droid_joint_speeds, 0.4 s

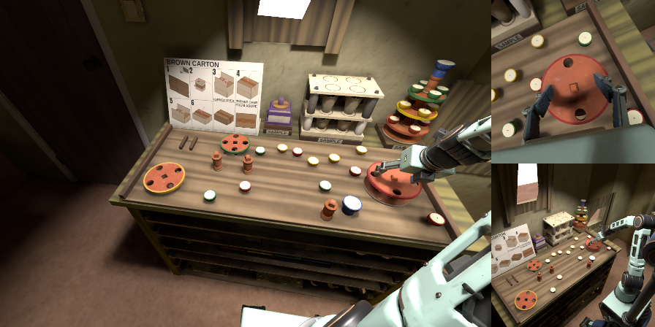R joints 53 25 22 113 12 16 -36, 528 -276 87, 49 -9 -87, -18 -98 0, 95. Torso joints 268. Base. Head 8 45. Camera 1 146 607, 70 10 -71, 14 -99 0

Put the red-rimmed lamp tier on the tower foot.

[0.01, 0.01, 0.01, 0.00, 0.00, -0.01, -0.01, 0.20, 0.000, 0.000, 0.000, 0.000, 0.00, 0.00]
